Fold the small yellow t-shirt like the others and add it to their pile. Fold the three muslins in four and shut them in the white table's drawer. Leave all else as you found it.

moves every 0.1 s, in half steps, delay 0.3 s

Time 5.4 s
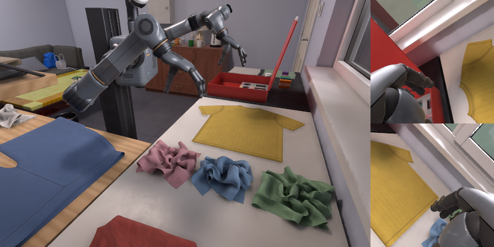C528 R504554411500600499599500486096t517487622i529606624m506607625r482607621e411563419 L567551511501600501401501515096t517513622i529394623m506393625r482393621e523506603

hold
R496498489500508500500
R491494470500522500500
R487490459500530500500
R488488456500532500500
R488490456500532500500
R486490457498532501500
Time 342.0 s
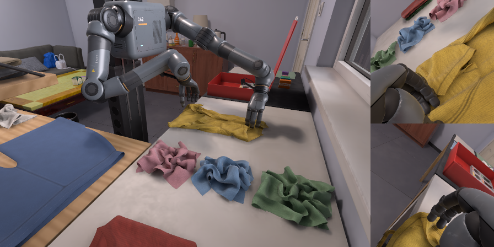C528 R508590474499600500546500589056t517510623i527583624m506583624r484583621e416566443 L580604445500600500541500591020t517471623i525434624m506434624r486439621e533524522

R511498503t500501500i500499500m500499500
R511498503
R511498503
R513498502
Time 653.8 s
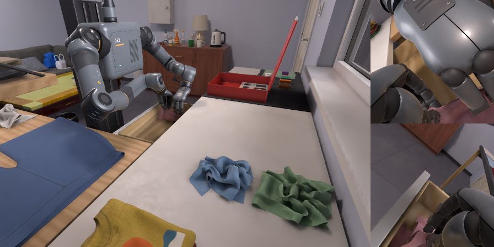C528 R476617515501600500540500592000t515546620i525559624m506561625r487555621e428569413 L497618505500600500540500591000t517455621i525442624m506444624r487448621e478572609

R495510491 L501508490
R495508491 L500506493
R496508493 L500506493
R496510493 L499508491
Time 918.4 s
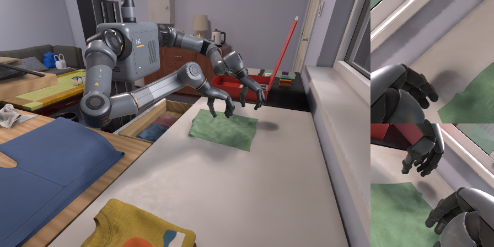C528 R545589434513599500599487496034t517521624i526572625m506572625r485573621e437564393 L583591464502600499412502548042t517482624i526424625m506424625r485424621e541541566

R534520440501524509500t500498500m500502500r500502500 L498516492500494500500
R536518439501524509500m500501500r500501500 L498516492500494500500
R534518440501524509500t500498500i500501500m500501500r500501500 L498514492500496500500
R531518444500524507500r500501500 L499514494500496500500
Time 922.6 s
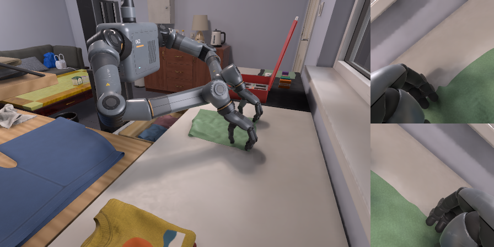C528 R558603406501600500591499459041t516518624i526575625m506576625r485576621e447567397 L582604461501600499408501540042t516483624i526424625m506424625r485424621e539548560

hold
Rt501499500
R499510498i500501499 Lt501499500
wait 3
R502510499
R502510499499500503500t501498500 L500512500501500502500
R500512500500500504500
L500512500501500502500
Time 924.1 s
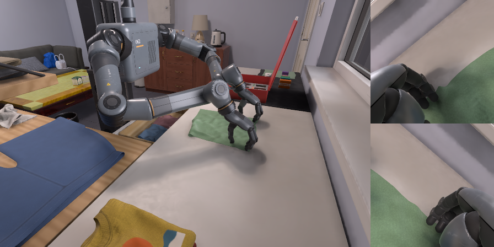C528 R558603406500600499591500459041t517517623i526575624m506575624r485575621e448566397 L582604460501600499409501540041t517482623i526425625m506425624r485425621e539547560

Rt502518493m500491498r500495500 Lt501484494i499512497m500509498r500505500
Rt500502500i500495499m500495500r501493500 L498508501t500498501i500504500m500504501r501506500
R497508499t499495503i500498500m500499501r501494500 Lt499504503i500502501m500501502
Rt499494504i500498501r500495500 L498510501t499506504i500501501r500504500
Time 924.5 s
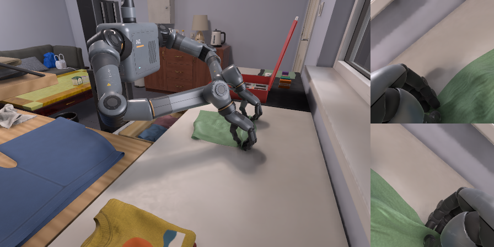C528 R559604406500600500591500459000t519547616i525560622m506564622r485569621e448567397 L582605461501600500409501540000t519454616i525440621m506435622r486432621e539548560

R499510498t499491504i500501501m500502501r500499500 Lt499508503i500498501m500499501r500501500
Rt499489504i500504502m500503502r500502500 L498512501t499511504i500495502m500498502r500499500
R497512499t499488503i501506502m500504502r500504500 Lt499512503i501494502m500497502r500497500
Rt499492503i500505503m500502502r500502500 Lt499508502i500496502m500499502r500499500
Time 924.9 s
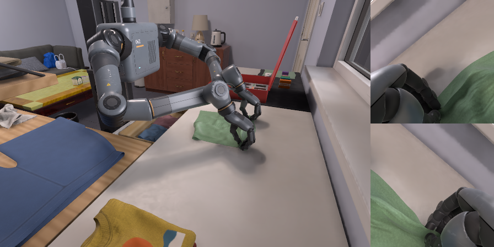C528 R559604406500600500591500459001t518542619i525559622m506561622r486562621e448567397 L582605461501600499409501540002t518459620i525441622m506438623r486438621e539548560

Rt499493502 Lt499507502i500496502
R502514499501500502500t500501501i500502501r500495500 Lt499503501i500499501m500501501r500502500
Rt501513497i500496499m500497499r501494500 L500514500501500502500t500497500i500501500r500506500
R499514498t503523492i499491497m500494498 Lt501486496i500506498m500503499
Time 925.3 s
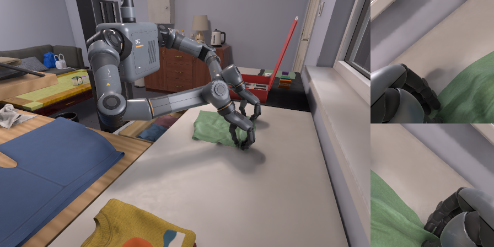C528 R558604406500600500591500459012t517533622i525561624m506563624r486565621e448567397 L582605461501600499409501540013t517467622i525439624m506437624r486436621e539548560

Rt504528487i499486494m500491496 Lt503474490i499513495m500506497
Rt503522489i499487495m500492498r500498500 Lt504470486i499516494m500508497r500502500
R499510498t504523488i499486494m500494498 L498510501t504476488i499514495m500507498
R499510498498500501500i499485494m500494498 Lt504477488i499514494r500502500
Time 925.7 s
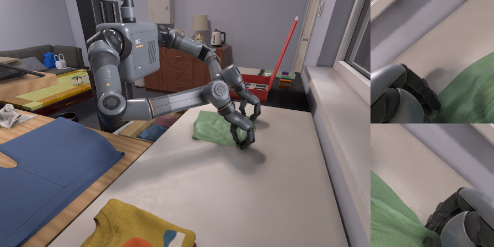C528 R558604406500600500591500460000t517544620i525558623m506559623r486559621e448567397 L582605461501600499409501540003t517460621i524442623m506440623r486441621e539548560

Rt505523488i499484494m500493497r500498500 L500512500t505477488i499516494m500507498r500502500
R499512498m500492497 Lt505476487i499516493r500503500
Ri499483493r500498500 L498512501502500499500i499517493m500508497
Rt505524487m500491497 Lr500502500
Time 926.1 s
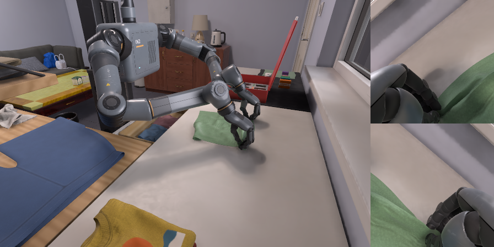C528 R558604406501600499592499460000t516546619i525558623m506558623r487557621e447567397 L582605461501600499409501540000t516455620i524443623m506443623r487443621e539548560

Ri499483493r500499500 L500514500501500502500t506476487
Lt506475487m500508497
Ri499482493r500499500 Li499517493
Lr500501500
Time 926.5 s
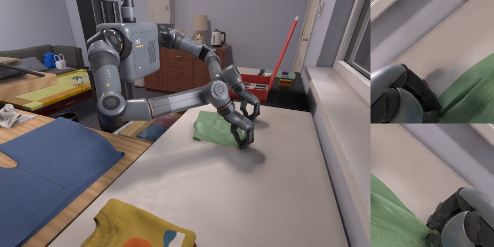C528 R558604406501600499592499460000t516546620i525558623m506558623r487555621e447567397 L582605461502600499409503540000t516455620i524444623m506443623r487446621e539548560

Rm500491496 L500512500i499518492
Rt505525486r500499500 Lm500509496
hold
Lt506474486
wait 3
R499504498501500502500 L500502500
R499494498 L500492500
R501484497i499482492 L500482500502500499500i498519492r500501500
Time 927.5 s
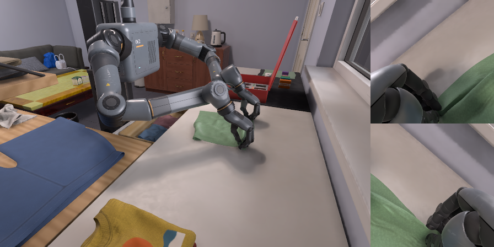C528 R558604406501600499591498460000t516546620i524557624m506557624r487554621e447567397 L582605461502600498409502540000t515455620i524443624m506444623r487447621e539548560

R500474500499500498500m500490496 L498476501
R498472501 L498476501
R498476501 L500476500m500510496
R500478500 L502476499
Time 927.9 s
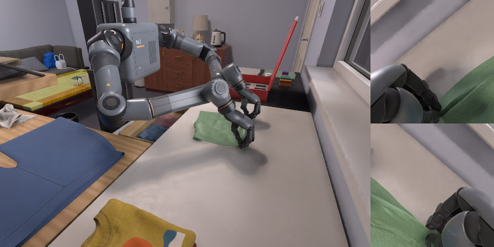C528 R558601406501600499592499460000t516546620i524557624m506557624r487554621e447566396 L582602460502600499409502540000t515455620i524444624m506443623r487448621e540547560

R500478500 L500478500i498519491
R500484500499500498500 L498486501t506473485
Lr500501500
L500500500
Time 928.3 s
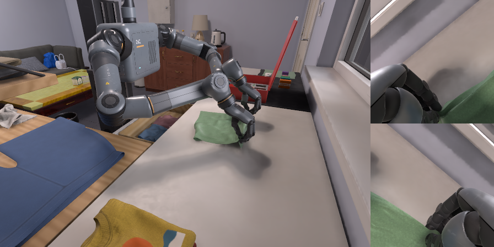C528 R558595406501600499592498460000t516546620i524557624m506557624r487554621e448564395 L582596460502600499409502540000t515455620i524444624m506444624r487448621e540545561

hold
hold
hold
hold
R501478502499502498500 L501478502500500496500
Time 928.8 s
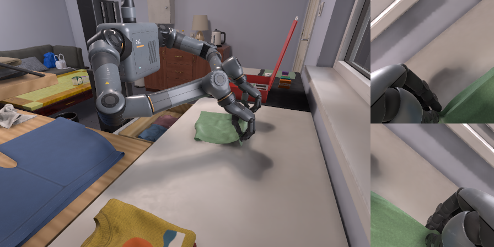C528 R558595406502600499592498460000t516546620i524557624m506557624r487554621e448564395 L582596461502600500409502540000t515455620i524444624m506444624r487449621e540545561

R505458504 L504458502
R505448504500500496500 L505448504498500497500e507472508
R503448505500500496500 L503448505498500497500
R505448504498500497500 L503450505498500497500
R505450504498500497500 L505450504497500495500
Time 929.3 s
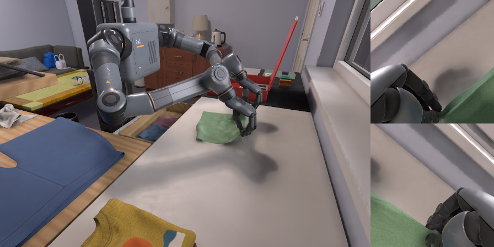C528 R559588407504600498591496459000t516546620i524557624m506557624r487554621e449563394 L583588461504600499409504540000t515455620i524444624m506444624r487449621e541541562

R505450504500500496500 L505450504
R505448504500500496500 L504450502500500496500
R503450505498500497500 L504448502500500496500
R503450505498500497500e514478492 L505448504498500497500
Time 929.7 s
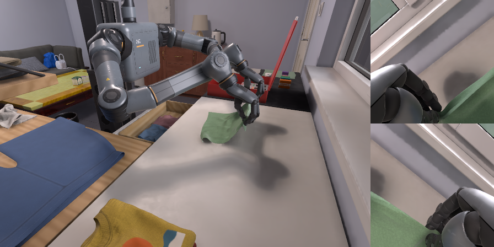C528 R560576408507600497591492459000t516546620i524557624m506557624r487554621e452560394 L583577462507600497409508540000t515455620i524444624m506444624r487449621e542537564

R505450504498500497500 L503450505498500497500e503478505
R505448504 L503450505498500497500e503474505
R505448504498500497500 L505450504e502476503
R505450504 L505450504499500498500e503478501
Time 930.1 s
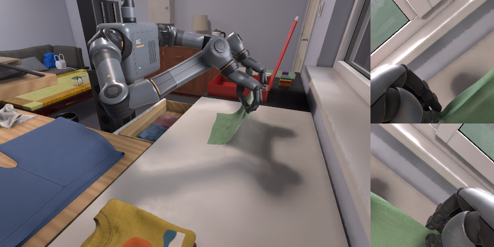C528 R561565409510599496591489459000t516546620i524557624m506557624r487554621e455555392 L584566462510599496409511540000t515455620i524444624m506444624r487449621e543533565

R505450504499500498500 L505448504500500496500e503476501
R505450504499500498500 L503450505500500496500
R505448504498500497500 L505448504
R505448504500500496500 L505450504499500498500
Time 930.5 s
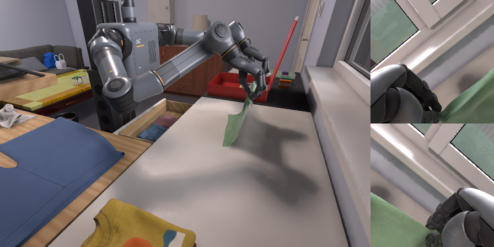C528 R562554410512599495591487460000t516546620i524557624m506557624r487554621e459551392 L585555463513599495409514540000t515455620i524444624m506444624r487449621e543527565

R505450504500500496500 L505450504498500497500
R505450504 L505450504498500497500
R503448505499500498500 L503448505
R503452505498500497500 L503452505499500498500
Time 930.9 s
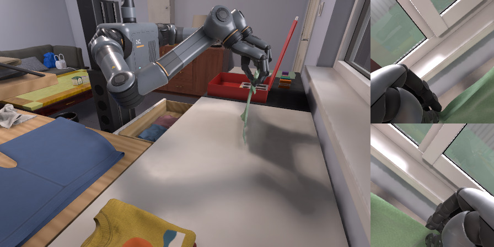C528 R563543410514599494590485460000t516546620i524557624m506557624r487554621e463547392 L587544464515599494410516540000t515455620i524444624m506444624r487449621e543523565

R502472503 L502472503
hold
L502500499
hold
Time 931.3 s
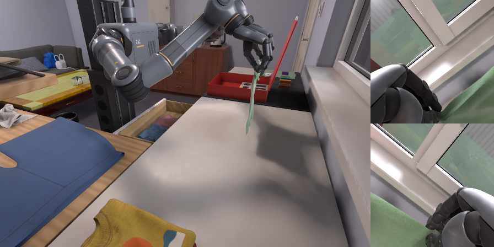C528 R564533411516598493590483460000t516546620i524557624m506557624r487554621e467543393 L587534465516598493410518540000t515455620i524444624m506444624r487449621e543520565

hold
hold
hold
hold
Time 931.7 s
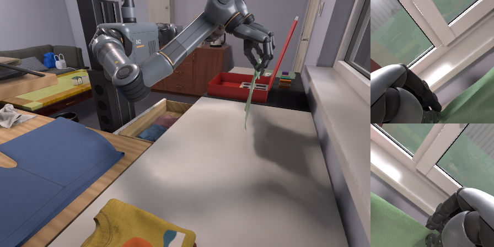C528 R564533411516598493590483460000t516546620i524557624m506557624r487554621e467543393 L587534465516598493410517540000t515455620i524444624m506444624r487449621e543520565

hold
hold
hold
hold
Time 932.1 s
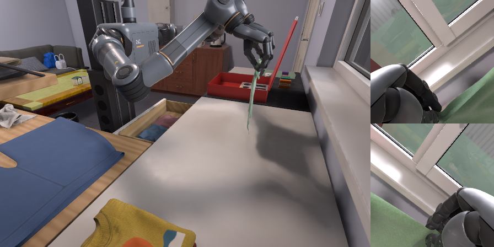C528 R564533411516598493590483460000t516546620i524557624m506557624r487554621e466543393 L587534465516598493410517540000t515455620i524444624m506444624r487449621e543520565

hold
hold
hold
R500498500
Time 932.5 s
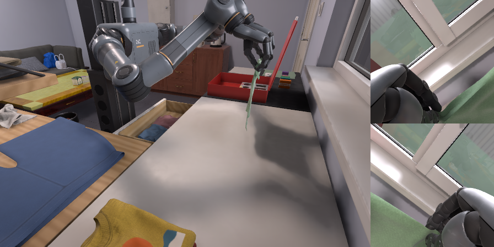C528 R564533411516598493590483460000t516546620i524557624m506557624r487554621e466543393 L587534465516598493410517540000t515455620i524444624m506444624r487449621e543520565

hold
hold
hold
hold
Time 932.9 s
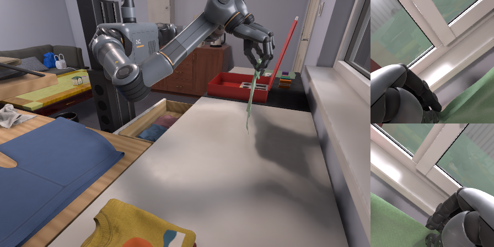C528 R564533411516598493590483460000t516546620i524557624m506557624r487554621e467543393 L587534465516598493410517540000t515455620i524444624m506444624r487449621e543520565

hold
hold
hold
hold
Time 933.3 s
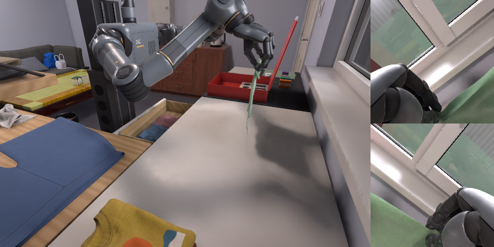C528 R564533411516598493590483460000t516546620i524557624m506557624r487554621e467543393 L587534465516598493410517540000t515455620i524444624m506444624r487449621e543520565

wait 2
R513504494 L513504494
R525508487498500501500 L526508489
R531512486 L533510485e502496485
R528512488 L529512487
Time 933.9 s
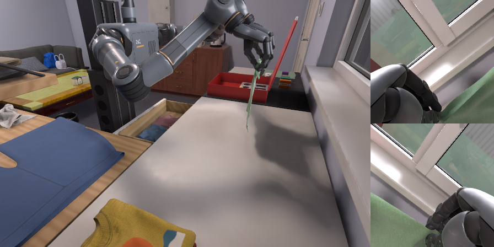C528 R564533411516598493590483460000t516546620i524557624m506557624r487554621e467543393 L588534465516598493410518540000t515455620i524444624m506444624r487449621e544520564

R509514495 L509514495
R489518504500500500500 L489516504500498500500
R480518510501500502500 L482518509
R480518510 L480520510501500502500
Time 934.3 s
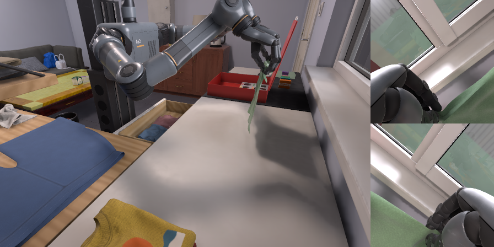C528 R570536408515599493590483460000t516546620i524557624m506557624r487554621e469542394 L594537462516599493410517540000t515455620i524444624m506444624r487449621e544520562

R476520510502500503500 L477520512502500503500
R469520511503500505500 L471518513503500505500
R466520513 L464520514
R464520514502500503500 L464520514502500503500
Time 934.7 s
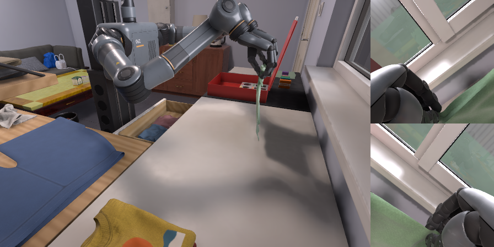C528 R566540410514599493590484460000t516546620i524557624m506557624r487554621e465546393 L590541464515599494410516539000t515455620i524444624m506444624r487449621e543522564

R467524515501500506500 L469522514501500506500
R471526513502500508500 L471526513502500508500
R472528512 L472528512503500505500
R472528512503500505500 L472528512503500505500
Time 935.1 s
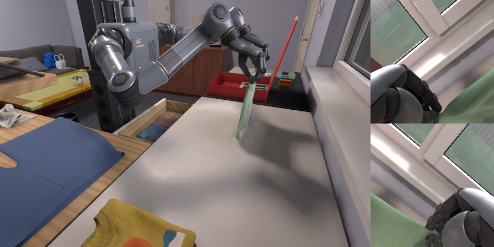C528 R559545413511599495591488460000t516546620i524557624m506557624r487554621e461549392 L583546467512599495409513540000t515455620i524444624m506444624r487449621e543524568

R472528512504500507500 L471528513503500505500e497504514
R472526512502500508500e480508494 L471528513501500506500
R471528513501500506500 L472528512502500508500
R471528513503500505500 L472528512504500507500
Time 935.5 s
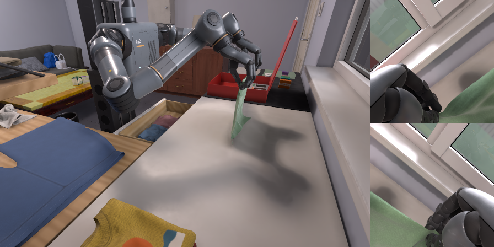C528 R553551416507600497591492460000t516546620i524557624m506557624r487554621e457553392 L576552470508600497409508540000t515455620i524444624m506444624r487449621e542526571

R471528510503500505500 L472528512503500505500
R471528510501500506500 L472528512503500505500
R471528513501500506500 L472528512503500505500
R472528512504500507500 L471528513503500505500
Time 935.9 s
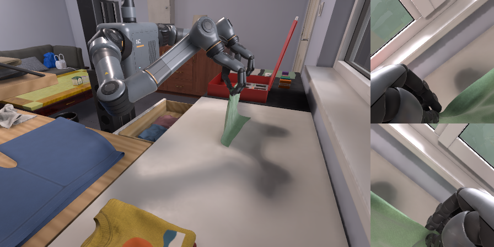C528 R546557419503600499591497459000t516546620i524557624m506557624r487554621e452555391 L570558473503600499408503540000t515455620i524444624m506444624r487449621e541528574

R472528512504500507500 L471528513501500506500
R471528513503500505500 L472528512501500506500
R471528513501500506500 L472528512503500505500
R472528512501500506500 L472528512503500505500i498520491
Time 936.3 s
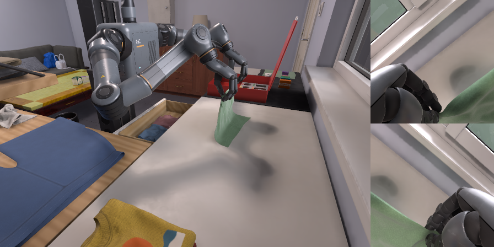C528 R540564422498600501591502459000t516546620i524557624m506557624r487554621e447558391 L563565476499600501408499540000t515455620i524444624m506444624r487449621e540531576

R472528512503500505500 L471530513503500505500
R471528513503500505500 L471528513503500505500
R472528512503500505500 L472528512501500506500e495504508
R474526511501500506500 L474526511501500506500
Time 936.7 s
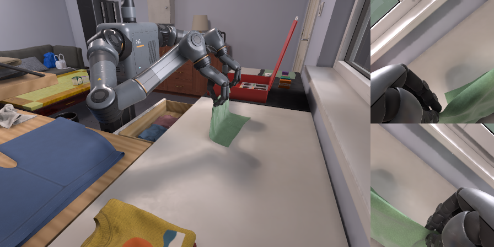C528 R533570424494600502591506459000t516546620i524557624m506557624r487554621e442561391 L557571478495600503408494540000t515455620i524444624m506444624r487449621e539534579

R484516508 L484516508
R495504503501500502500
hold
hold
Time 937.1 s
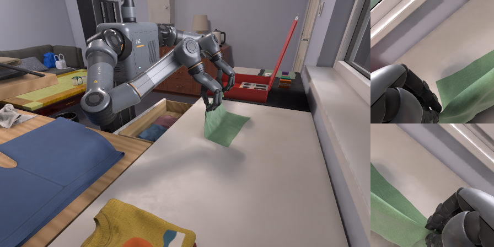C528 R528576427490599504591510460000t516546620i524557624m506557624r487554621e438563392 L551577481491600504409490540000t515455620i524444624m506444624r487449621e538535581

hold
hold
hold
hold
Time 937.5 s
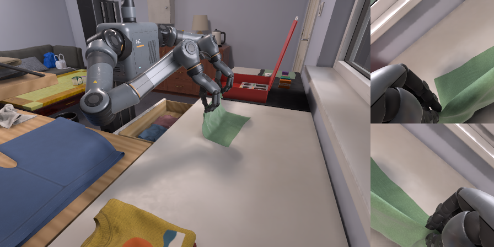C528 R527576427490599504591511460000t516546620i524557624m506557624r487554621e438563392 L551577481491600504409490540000t515455620i524444624m506444624r487449621e538535581

R501514497 L510506494501502502500
R504526495501502502500 L521514488502504503500
R506532494502504503500 L526516485503506505500
R506530494502504503500 L526516485501506506500
R506524494502504503500 L522516487500504504500
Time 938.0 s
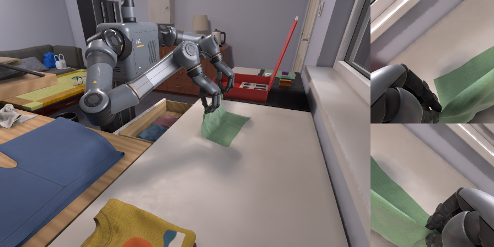C528 R528579427489599505591512459000t516546620i524557624m506557624r487554621e437563392 L553579480490599505409489541000t515455620i524444624m506444624r487449621e538536579

R508514493502504503500 L520512486501502502500
R511512491 L520512486501502502500
R512512493501502502500 L520512486501502502500
R510512494501504502500 L520512486501504502500
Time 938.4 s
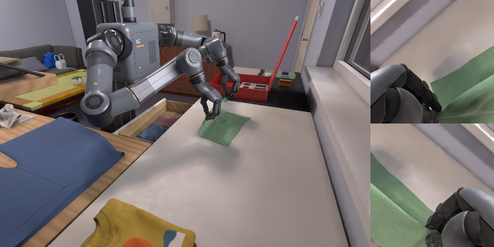C528 R529584425487599507589515456000t516546620i524557624m506557624r487554621e437564393 L558582477486599507411485544000t515454620i524444624m506444624r487449621e539537576

R510512494501504502500 L521512488
R509512492501502502500 L521514488501502502500
R509512492501502502500 L521512485499502503500
R511514491499502503500 L521512485499502503500
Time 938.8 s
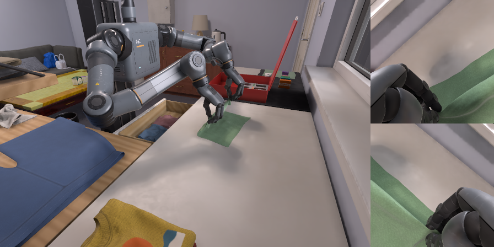C528 R532587424486599508588517455000t516546620i524557624m506557624r487554621e439565394 L563585474485599508413483545000t515454620i524444624m506444624r487449621e540538573

R512512493499502503500 L520512486501504502500
R512512493501504502500 L520514486501504502500
R511512491 L520516486
R513512490501504502500 L520518486500502500500
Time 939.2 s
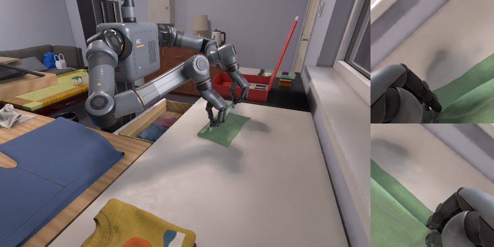C528 R534590422484598508587518453000t516546620i524557624m506557624r487554621e440565394 L567588470483598509414481547000t515454620i524444624m506443624r487449621e541539569

R514512492 L520518486500504500500
R514512492500504500500 L521520485501504502500
R513512490500504500500 L521520485501504502500
R514512489500504500500 L521518485500504500500
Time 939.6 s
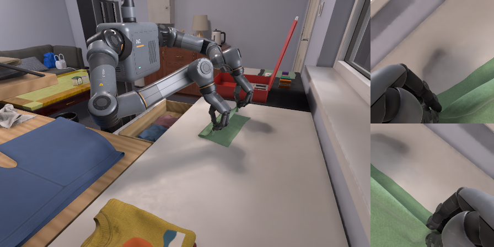C528 R537592420483598510585520451000t516546620i524557624m506557624r487554621e442566395 L572591467483598510415480549000t515454620i524444624m506443624r487449621e541540565

R513512490 L519516489e502498485
R507506496500502500500 L512510493
R502502499
hold
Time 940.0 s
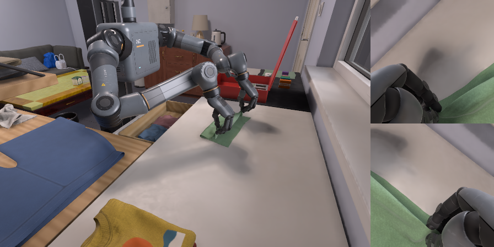C528 R540595418483598510584520449000t516546620i524557624m506557624r487554621e444566395 L576596464482598511417479551000t515454620i524444624m506443624r487449621e541541560

hold
hold
R497504502499500498500 L497504502498502497500
R493508504498500497500 L493510504497502495500
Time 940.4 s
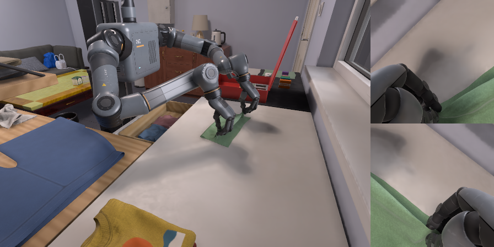C528 R540596417483598511583520449000t516546620i524557624m506557624r487554621e444566396 L577596464482598511417479551000t515454620i524444624m506443624r487449621e541541560

R491510505497500495500 L491512505497500495500
R493512504497500495500 L491512505496500493500
R491512505496500493500 L491512505495500491500
R490510506495500491500 L491512505493500492500
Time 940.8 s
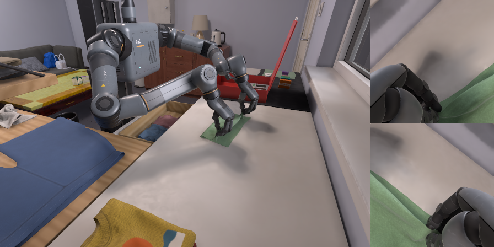C528 R539597418485598509584517448000t516546620i524557624m506557624r487554621e442567396 L576598464485598509416483552000t515454620i524444624m506443624r487449621e541542562

R488508507494500490500e479500496 L488510507492500491500
R489508509494500490500 L489508509494500490500
R490508506494500490500 L490510506494500490500
R490508506495500491500 L490508506494500490500
